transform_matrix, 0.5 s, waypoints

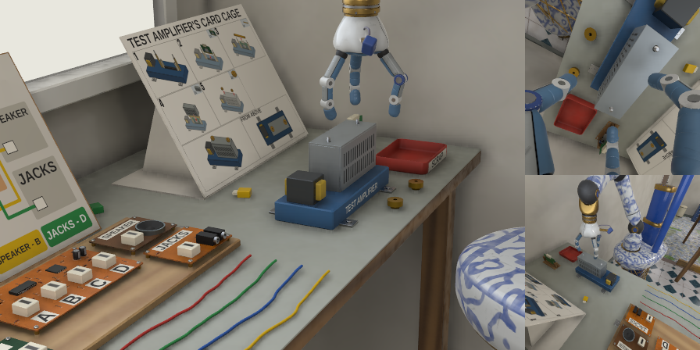R 459 44 151, 0 -1 -100, 94 33 0, 100, tips 0 -58 146, 50 29 147, -50 29 147. Camera -462 1105 503, 70 -64 -32, -68 -73 -2
matrix: -0.329 0.944 -0.002 0.459 0.944 0.329 -0.006 0.044 -0.005 -0.004 -1.000 0.151; gripper: 0.100; thumb: 0.000 -0.058 0.146; index: 0.050 0.029 0.147; middle: -0.050 0.029 0.147

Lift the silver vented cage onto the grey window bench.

matrix: -0.332 0.943 0.008 0.480 0.943 0.332 -0.004 0.076 -0.006 0.006 -1.000 0.117; thumb: 0.000 -0.058 0.147; index: 0.051 0.029 0.147; middle: -0.051 0.029 0.147
